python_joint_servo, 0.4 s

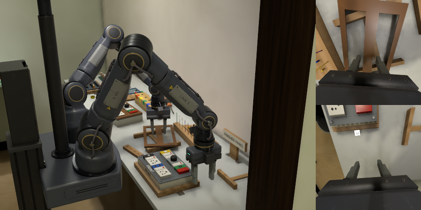R joints 24 19 -3 111 -25 43 -100, 376 -390 870, 0 0 -100, 100 1 0, 54. L joints 12 46 21 106 -53 45 -64, 451 170 796, 0 0 -100, -94 35 0, 46. Torso joints 486. Base. Camera -196 -1366 1576, 36 86 -36, 92 -40 -2
right.servo_j([0.418, 0.338, -0.054, 1.932, -0.434, 0.756, -1.747])
right.gripper.move(0.054)
left.servo_j([0.214, 0.802, 0.359, 1.852, -0.933, 0.786, -1.114])
left.gripper.move(0.046)
torso.move(0.486)
base.move(0.000, 0.000, 0.000)

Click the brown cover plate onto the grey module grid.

left.servo_j([0.213, 0.805, 0.360, 1.848, -0.932, 0.788, -1.116])
left.gripper.move(0.000)
